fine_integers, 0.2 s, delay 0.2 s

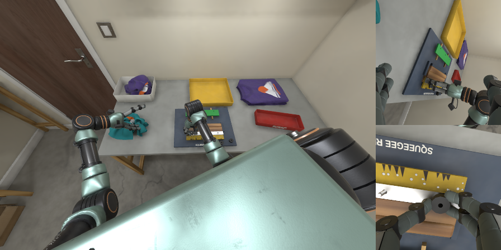R 454 -217 858, 0 0 -100, 20 98 0, 15, tips 0 -16 145, 12 16 146, -12 17 146. L 577 39 1009, 17 -85 -50, 10 -49 86, 126, tips 0 75 145, 12 -74 147, -12 -74 147. Base. Camera 117 -30 1554, 48 -23 -85, -42 -91 0
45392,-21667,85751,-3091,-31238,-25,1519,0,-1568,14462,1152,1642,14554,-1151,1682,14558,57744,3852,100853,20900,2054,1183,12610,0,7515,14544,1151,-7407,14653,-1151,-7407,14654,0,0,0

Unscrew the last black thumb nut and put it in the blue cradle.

45520,-21618,85860,11356,-29286,16,27,0,734,13261,1152,-114,13801,-1152,-72,13807,57743,3888,100848,20908,2044,1200,12610,0,7515,14544,1151,-7410,14652,-1152,-7410,14652,1,4,2
